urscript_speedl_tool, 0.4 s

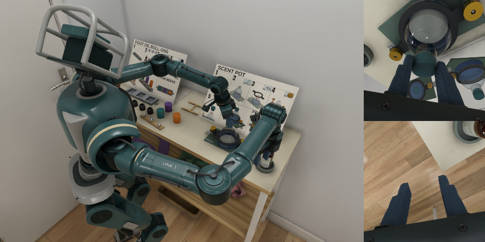R 276 683 592, 0 100 0, 84 0 55, 40. L 204 726 855, 30 95 1, -8 1 100, 31. Base. Camera 855, -1 64 77, 100 2 0

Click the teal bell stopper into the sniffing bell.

speedl(in_tool([0.000, 0.000, 0.000, 0.00, 0.00, 0.00]), a=5) # right
rq_move(162) # right
speedl(in_tool([0.000, 0.000, 0.000, 0.00, 0.00, 0.00]), a=5) # left
rq_move(145) # left
set_base([0.000, 0.000, 0.000])
